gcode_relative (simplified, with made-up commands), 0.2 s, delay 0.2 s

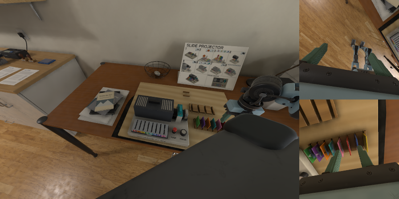R 253 -490 93, 0 -1 -100, -58 -81 1, 44. L 397 304 401, 0 0 -100, 0 -100 0, 110. Base. Head -24 47. Camera 180 -33 521, 62 -28 -73, -41 -91 0

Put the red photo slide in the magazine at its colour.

T1 G91 G1 X0.0 Y0.0 Z0.0 A0.0 B0.0 C0.0 S28.1
